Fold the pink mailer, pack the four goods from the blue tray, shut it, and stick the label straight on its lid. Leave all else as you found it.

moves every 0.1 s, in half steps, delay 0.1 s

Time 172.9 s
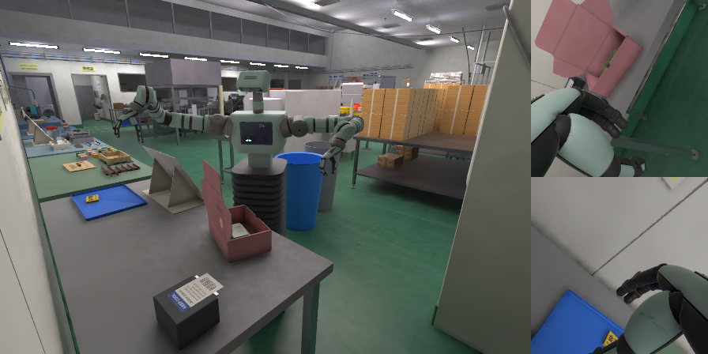C518 R328546558498600498419498441071t513498604i518581605m504581605e345536637 L557587539509598485586500551034t513484604i518437605m503438605e612543619

B483441496
B484445496
B486448496
B487452496
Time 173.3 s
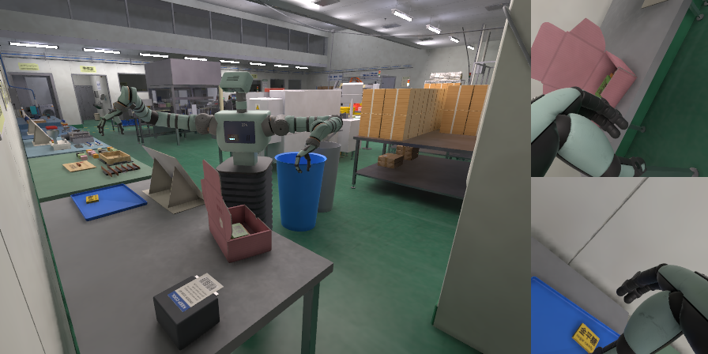C518 R307546569498600498418498442071t513498604i518581605m504581605e321536650 L536587548509598485587500550034t513484604i518437605m503438605e588543628

B487457497
B489462498
B491467498
B492472498
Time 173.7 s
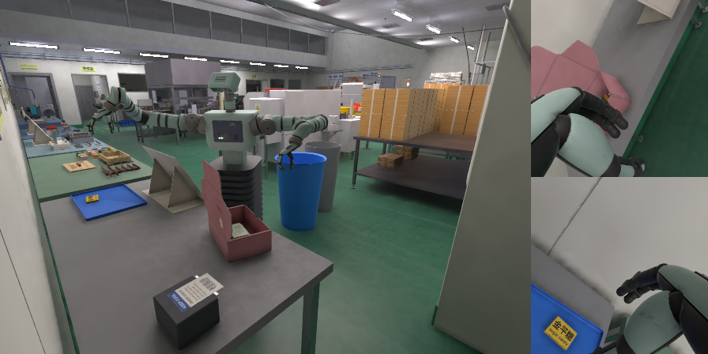C518 R290546579498600498418498443071t513498604i518581605m504581605e305536659 L519587556509598485587500549034t513484604i518437605m503438605e571543635

B494478498
B496484498
B497490499
hold
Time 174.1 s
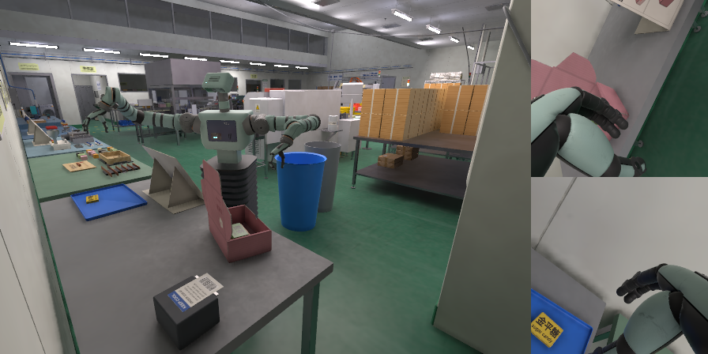C518 R282546583499600498418498443071t513498604i518581605m504581605e298536663 L511587558509598485587500549034t513484604i518437605m503438605e564543638

hold
hold
hold
hold
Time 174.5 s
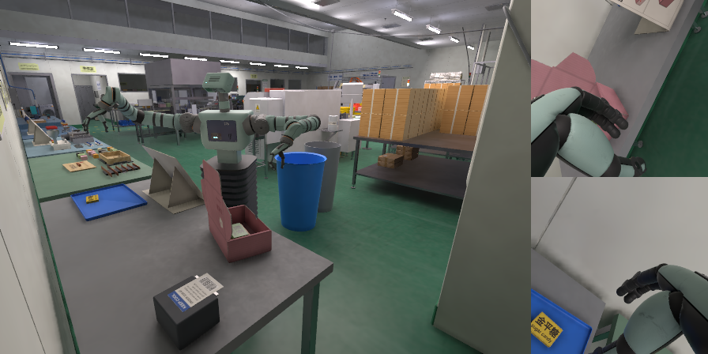C518 R283546583498600499418498443071t513498604i518581605m504581605e298536664 L512587558509598485587500549034t513484604i518437605m503438605e564543638

hold
hold
hold
hold
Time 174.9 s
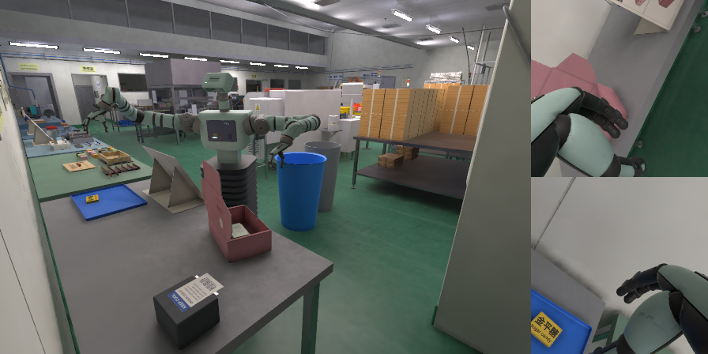C518 R283546583498600499418498443071t513498604i518581605m504581605e298536664 L511587559509598485587500549034t513484604i518437605m503438605e564543638

R491538499t500499500
R480578497
R475592496
R475592496
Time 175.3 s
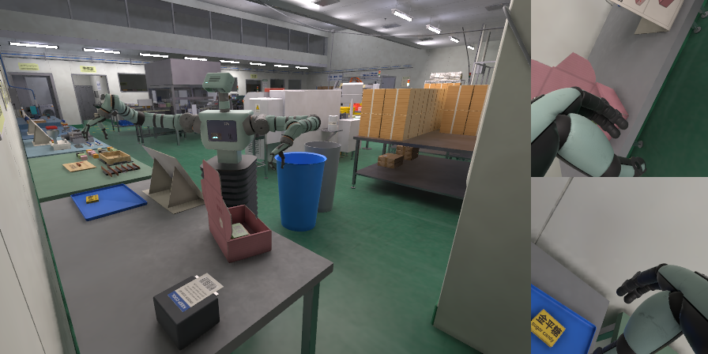C518 R279563581498600499418498443072t513497604i518581605m504581605e297541667 L511587558509598485587500549034t513484604i518437605m503438605e564543638

R475592496
R477590495e499550504
R477590495
R478590497
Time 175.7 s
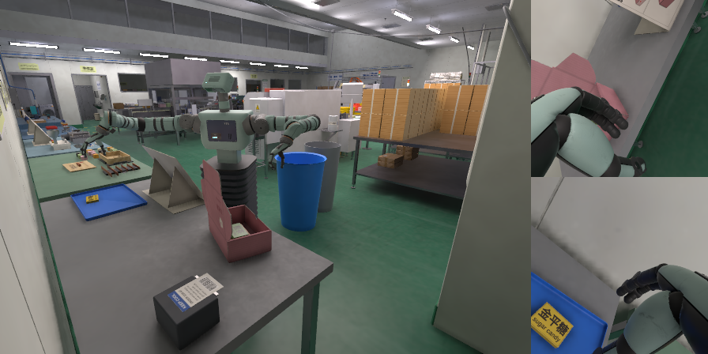C518 R274581580499600499418498443072t513497604i518581605m504581605e297551668 L511587558509598485587500549034t513484604i518437605m503438605e564543638

R478590497
R479586495
R482578496
R484564497
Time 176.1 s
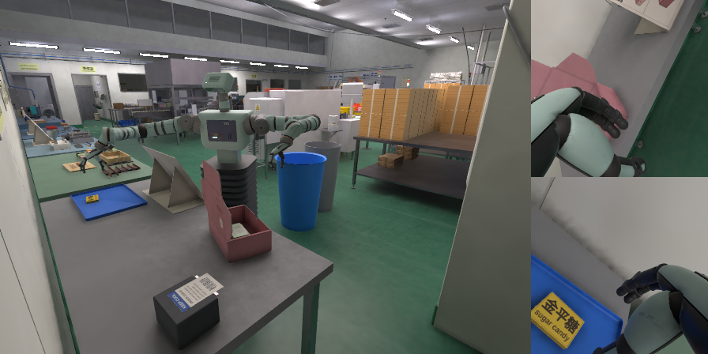C518 R269601579499600499418498443072t513497604i518581605m504581605e298561667 L511587558509598485587500549034t513484604i518437605m503438605e564543638

R491534499499502503500
R499508503
hold
hold
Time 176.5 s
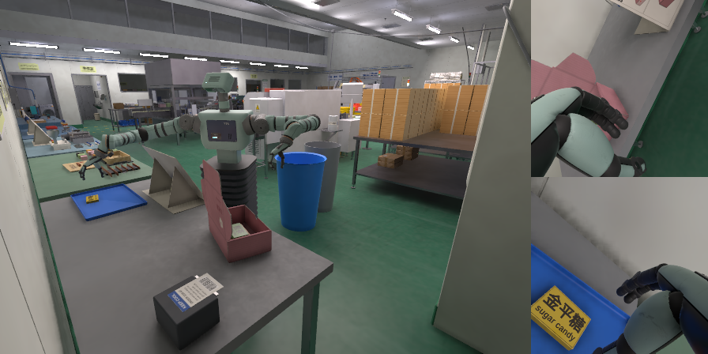C518 R268606579498600498417497444072t513497604i518581605m504581605e299563667 L511587558509598485587500549034t513484604i518437605m503438605e564543638

hold
hold
R498532484
R496568465500498500500
R497578456
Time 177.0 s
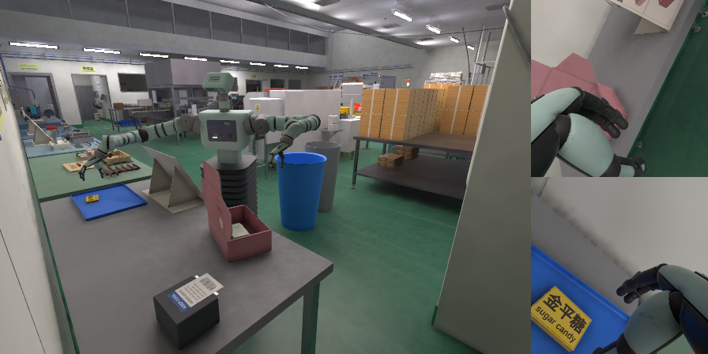C518 R267613575498600499417498444072t513497604i518581605m504581605e301569662 L511587559509598485587500549034t513484604i518437605m503438605e564543638

R499576460
R500568477
R500556494
R500540500
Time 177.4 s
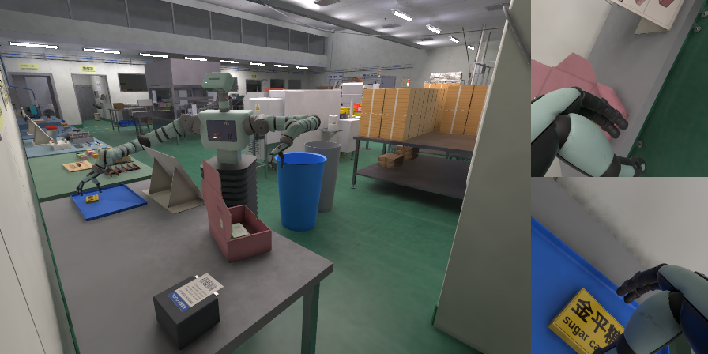C518 R266629569498600499418498443072t513497604i518581605m504581605e305577655 L511587558509598485587500549034t513484604i518437605m503438605e564543638

R501526502
R501514502
hold
Rt500501500
